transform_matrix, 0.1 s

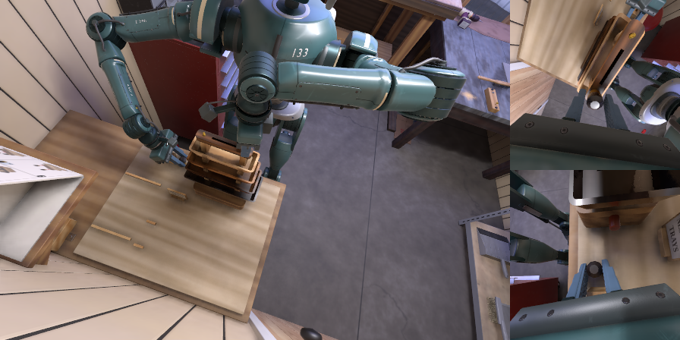R 352 -226 35, -9 52 -85, 99 16 0, 26. L 392 9 350, 0 -1 -100, -96 -27 0, 34. Base. Camera 682 63 828, -44 -2 -90, -30 95 12
right matrix: -0.134 0.987 -0.086 0.352 0.837 0.159 0.524 -0.226 0.531 -0.001 -0.848 0.035; gripper: 0.026
left matrix: 0.267 -0.964 -0.002 0.392 -0.964 -0.267 -0.007 0.009 0.007 0.003 -1.000 0.350; gripper: 0.034
base: 0.000 0.000 0.000

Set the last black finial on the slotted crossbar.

right matrix: -0.133 0.988 -0.084 0.352 0.838 0.157 0.523 -0.226 0.530 0.000 -0.848 0.035; gripper: 0.000
left matrix: 0.684 -0.729 0.001 0.393 -0.729 -0.684 -0.003 0.010 0.003 0.001 -1.000 0.351
